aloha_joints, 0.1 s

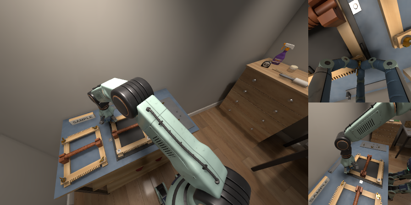R joints -26 52 67 -4 55 -8, 557 275 50, 0 0 -100, 81 58 0, 8, tips 0 -13 133, 8 6 133, -9 8 133. Torso joints 281. Base. Camera 44 177 710, 61 -28 -74, -42 -91 0
[-0.446, 0.901, 1.170, -0.074, 0.954, -0.137, 0.06, 0.000, -0.013, 0.133, 0.008, 0.006, 0.133, -0.009, 0.008, 0.133, 0.281, 0.000, 0.000, 0.000]

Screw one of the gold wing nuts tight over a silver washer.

[-0.445, 0.900, 1.172, -0.073, 0.955, 0.333, 0.00, 0.000, -0.006, 0.128, 0.000, 0.001, 0.127, -0.003, 0.001, 0.127, 0.281, 0.000, 0.000, 0.000]
